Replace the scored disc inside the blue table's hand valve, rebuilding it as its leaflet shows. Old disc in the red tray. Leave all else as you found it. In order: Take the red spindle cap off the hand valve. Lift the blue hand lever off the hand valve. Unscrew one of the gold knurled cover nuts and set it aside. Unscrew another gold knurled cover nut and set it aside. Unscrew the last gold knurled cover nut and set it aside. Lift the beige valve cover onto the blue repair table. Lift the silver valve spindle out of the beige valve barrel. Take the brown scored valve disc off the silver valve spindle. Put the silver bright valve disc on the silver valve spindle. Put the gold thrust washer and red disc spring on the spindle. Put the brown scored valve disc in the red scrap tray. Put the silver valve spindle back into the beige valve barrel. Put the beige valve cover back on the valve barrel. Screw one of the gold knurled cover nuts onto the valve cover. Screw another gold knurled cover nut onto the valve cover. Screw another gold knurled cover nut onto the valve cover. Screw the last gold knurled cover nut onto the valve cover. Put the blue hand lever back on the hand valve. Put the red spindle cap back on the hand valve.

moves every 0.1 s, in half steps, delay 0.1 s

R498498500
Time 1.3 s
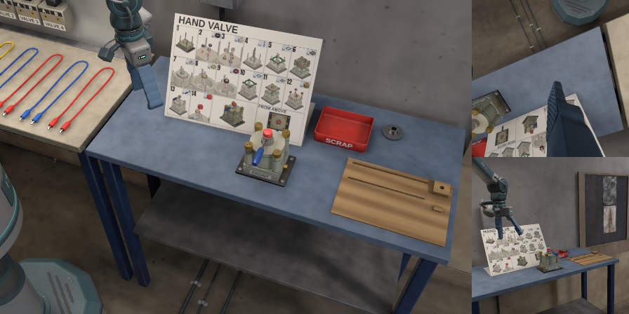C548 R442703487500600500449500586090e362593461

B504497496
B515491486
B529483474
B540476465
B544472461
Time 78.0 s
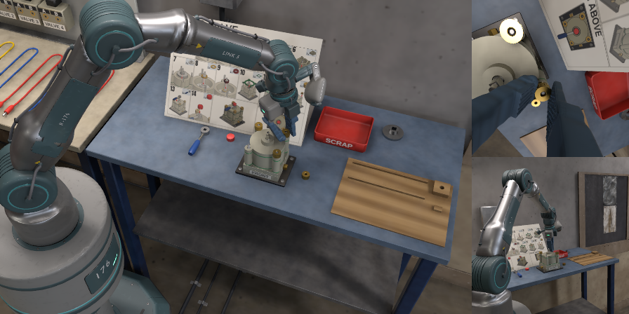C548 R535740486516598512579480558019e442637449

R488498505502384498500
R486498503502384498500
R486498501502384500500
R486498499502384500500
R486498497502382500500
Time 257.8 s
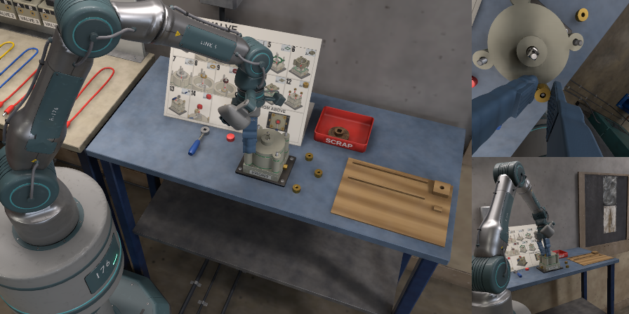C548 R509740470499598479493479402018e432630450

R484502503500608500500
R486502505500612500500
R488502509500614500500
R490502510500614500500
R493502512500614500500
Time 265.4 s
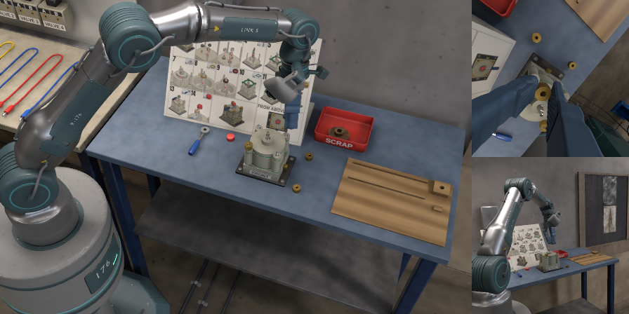C548 R534728480502598479506479402018e447643457

R496498500500494500500
hold
hold
R500508498
R504526496
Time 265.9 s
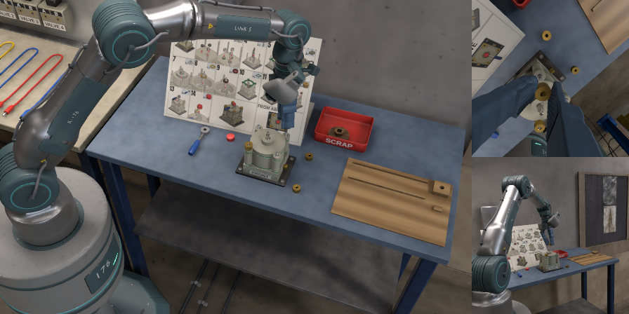C548 R533729481504598479518479404018e446642457

R504534496
R500526498
R496516500
R496514500
R498510498
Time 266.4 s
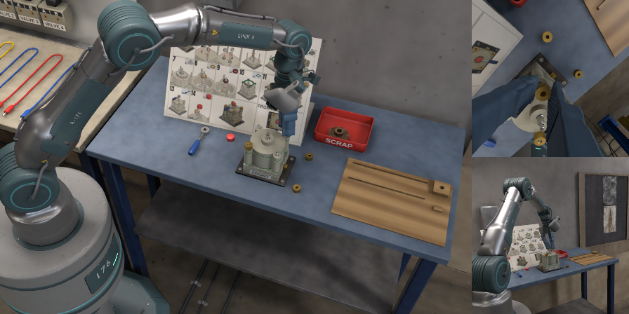C548 R534736481504598479518479404018e448644458

hold
R498498498
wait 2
R498500498
R498506498
R496506498500532500500
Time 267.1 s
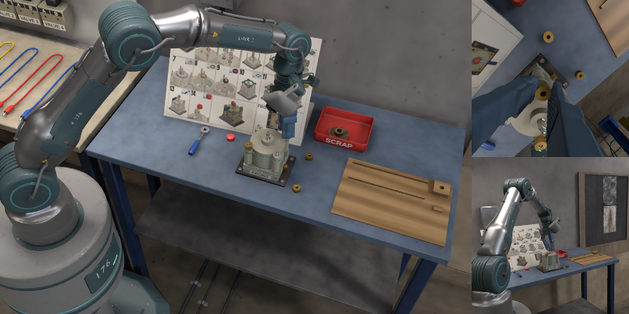C548 R534738481504598479518479404018e448644458

R490502498500578500500
R488498501502610500500
R488498503500620498500
R488498505500622498500
R490498506500624498500
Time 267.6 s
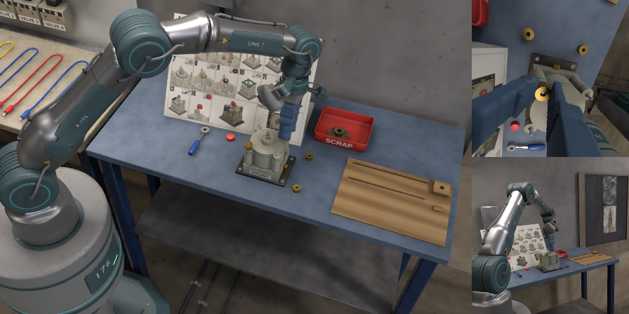C548 R532739481490598482453479414018e453649458

R492498508500624500500
R494498510500622500500
R497498512498622500500
R501498512498622500500
R503500512500622500500
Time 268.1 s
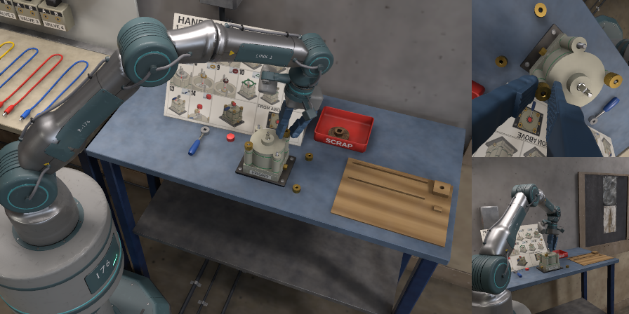C548 R530739484479598501402479503018e456650454

R505500512500622498500
R508500510500622500500
R510500508500622500500
R512500505500622500500
R512500503500622500500
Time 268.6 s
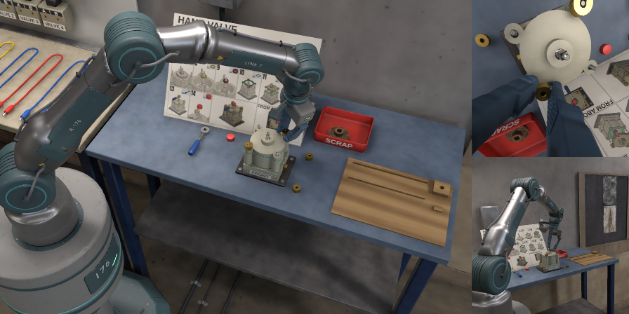C548 R531739487491598519459479589018e451644449

R512500499500622500500
R512500497500622500500
R512500493498620500500
R510500492498618500500
R508500490500616498500
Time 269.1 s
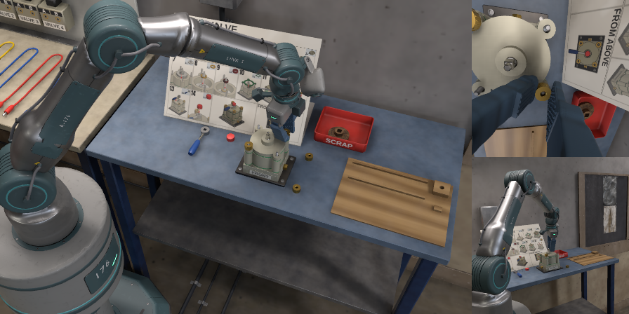C548 R534739486512598516560480577018e443637449

R505500488500614498500
R503500488500612498500
R501500486500612500500
R499500486500616500500
R495500486500620498500
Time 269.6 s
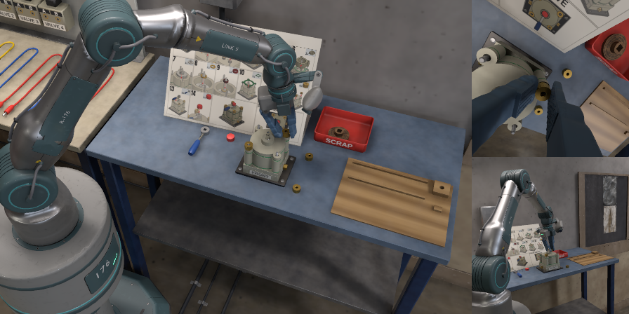C548 R536739484520598498597480488018e442637453

R495500488498606498500
R496500492498562498500
R500500496500522498500
hold
hold
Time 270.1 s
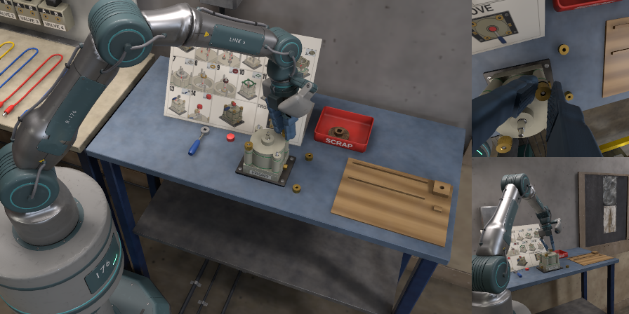C548 R535739482514598485566480428018e445640456

R500500498500500500510
hold
hold
hold
R498496498500496498500
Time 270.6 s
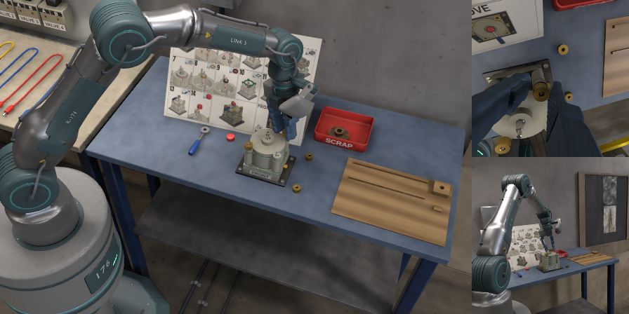C548 R535740482513598485566480428028e445641456

R500490498500482498500
R504486498500458500500
R504486504500424500500
R504492510500396500500
R501496514500384498500
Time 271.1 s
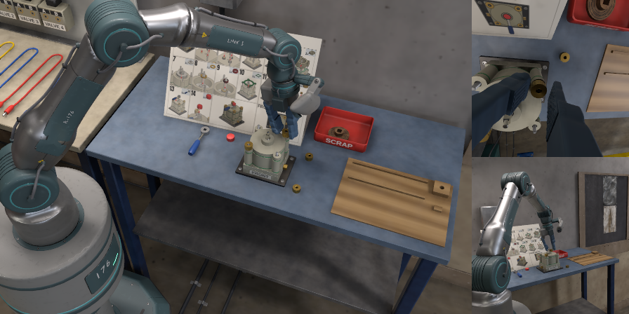C548 R537738483518598491589480460028e443639454

R499496514502384498500
R495496514502386500500
R493496512502386500500
R491498512502384500500
R486496511502384500500
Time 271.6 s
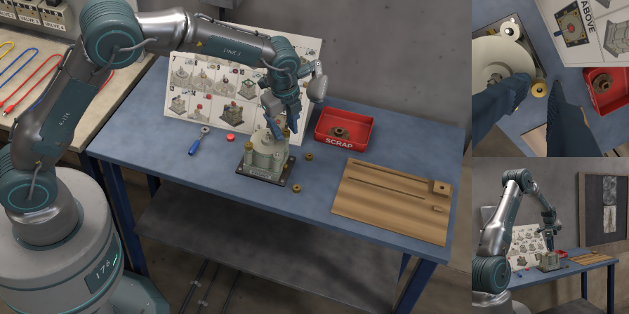C548 R536738486517598512580480557028e442636450

R484496509502382500500
R484496505502382500500
R482498503502382500500
R482496499502382500500
R482496493500382500500
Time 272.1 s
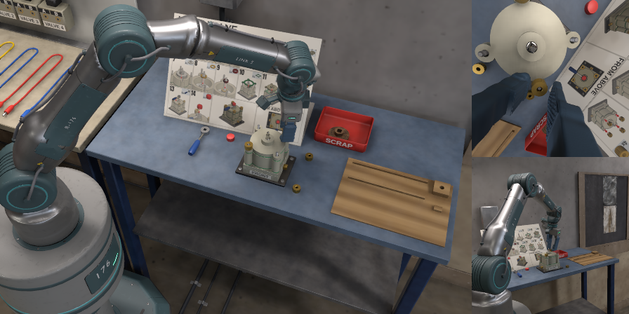C548 R533738488498598521489479597028e447640448

R484496491500384500500
R485498489500384500500
R487498487500384500500
R489496484500382502500
R493498484500382502500
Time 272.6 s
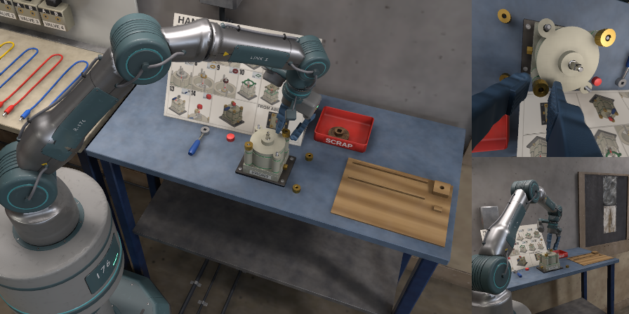C548 R530738485482598508410480538028e453647451

R497498484500384500500
R499498484500384500500
R503496484500384500500
R505496486500382500500
R509496488500382500500
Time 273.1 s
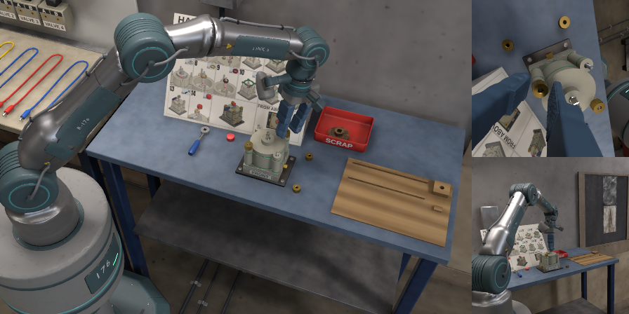C548 R530738482484598488423479439028e455650456

R510498492498388498500
R510506496498406498500
R506510500500430500500
R502508500500462500500
hold
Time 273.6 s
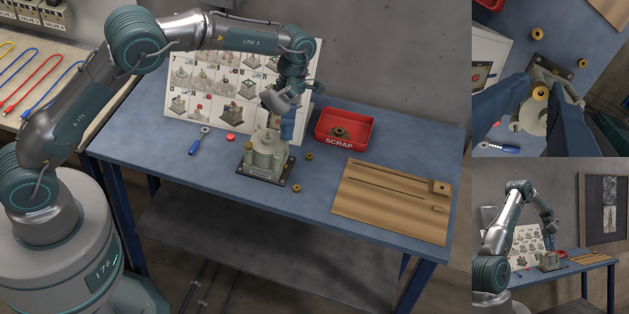C548 R533739481498598479494479402028e450646458

R498496500
hold
R498496500500500500472
hold
hold
hold
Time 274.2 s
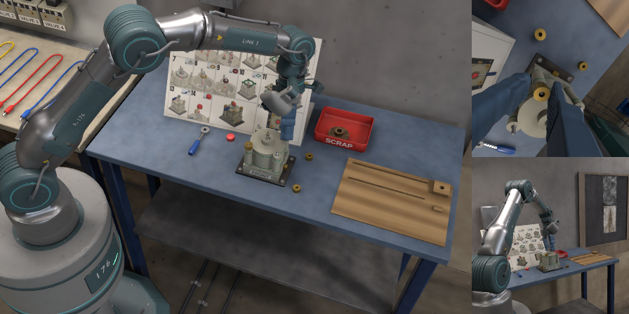C548 R533739481499598479496479402022e450646458

hold
hold
R496496496500510500500
R492496496500552500500
R488496499500594500500
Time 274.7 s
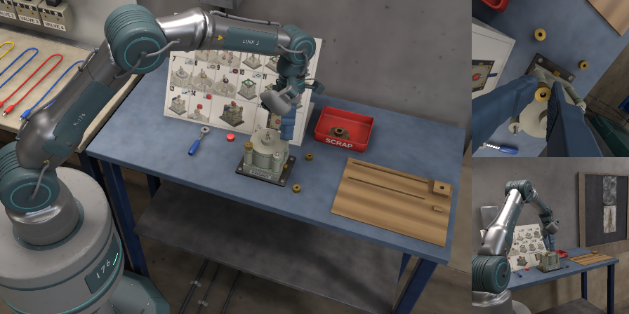C548 R533740481497598479490479403018e450646458

R486496503500614500500
R488496505500616498500
R490498506500618500500
R492498508500618500500
R494498510500618500500
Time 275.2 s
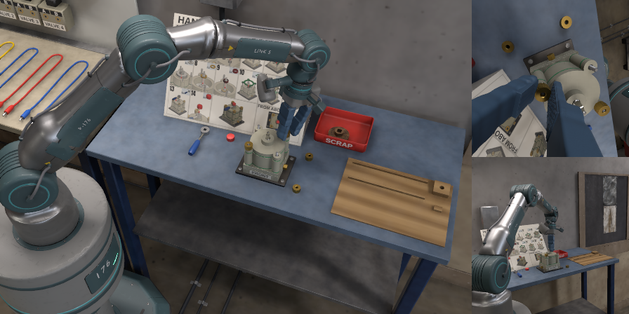C548 R530740482481598491412479458018e456651456

R497498512498618500500
R501498512500618500500
R505498512500616500500
R507498512500616500500
R508498510500618500500
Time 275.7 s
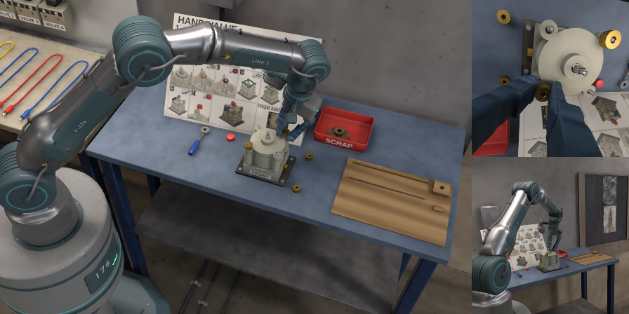C548 R530740485483598512420479556018e455648451

R512498507500618500500
R514498505500616500500
R514498501500616498500
R514500499500618498500
R514500495500618498500
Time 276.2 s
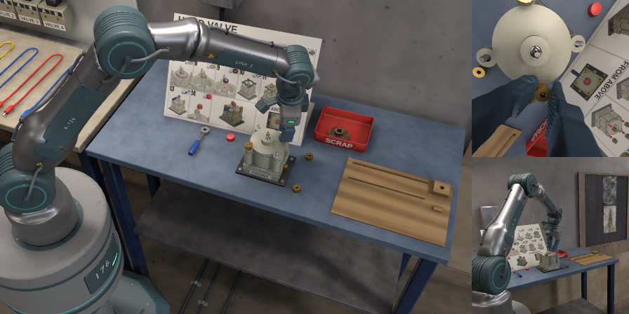C548 R533740487502598521510479597018e448641448

R514500493500616500500
R512500489500614500500
R509500488500612500500
R507500486498612498500
R505500486498612498500
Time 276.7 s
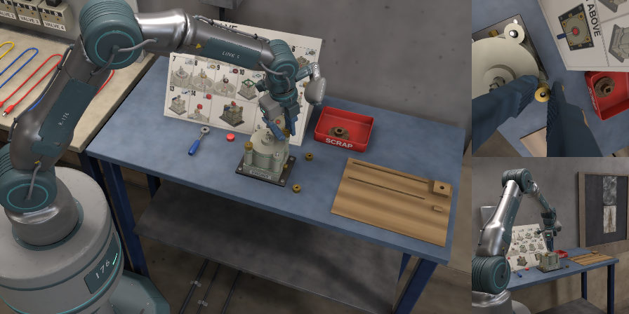C548 R535740486518598509589480541018e442637450

R503500484500614498500
R499500484500616498500
R497500484500616500500
R495500484500612500500
R495500488498576498500
